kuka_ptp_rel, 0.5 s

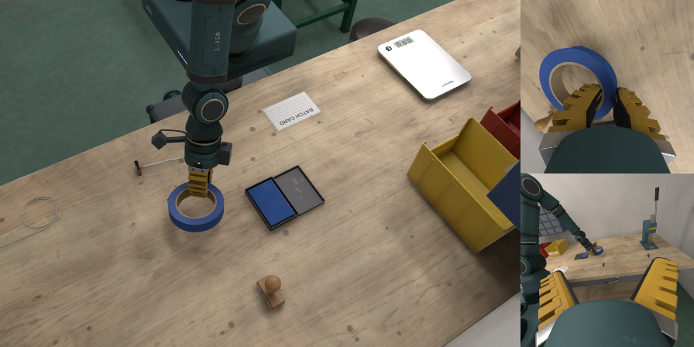R joints 11 22 2 100 63 86 59, 523 -120 1249, -3 100 -7, 100 3 -2, 87. L joints -2 14 -54 133 -55 2 145, 332 496 965, 23 28 -93, -60 -71 -36, 15. Torso joints 129. Camera 528 959 1808, -32 -43 -85, -85 52 6

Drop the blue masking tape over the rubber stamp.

L: PTP_REL {A1 25.92, A2 -4.22, A3 18.27, A4 -11.72, A5 26.35, A6 8.41, A7 -28.74}
L: GRIP(6.1)
